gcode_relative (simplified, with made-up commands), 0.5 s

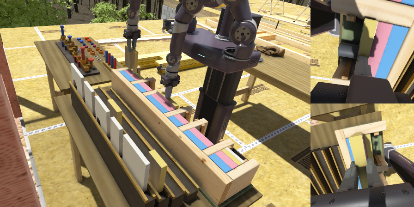R 252 -434 324, 0 0 -100, -100 1 0, 23. L 226 -44 193, 0 0 -100, 100 -1 0, 0. Base. Camera 930 782 841, -50 -67 -55, -83 55 10

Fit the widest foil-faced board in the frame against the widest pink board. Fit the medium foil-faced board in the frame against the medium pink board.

T1 G91 G1 X0.0 Y0.0 Z0.0 A0.0 B0.0 C0.0 S17.5
T2 G91 G1 X0.4 Y0.0 Z-18.9 A0.0 B0.0 C0.0 S0.3
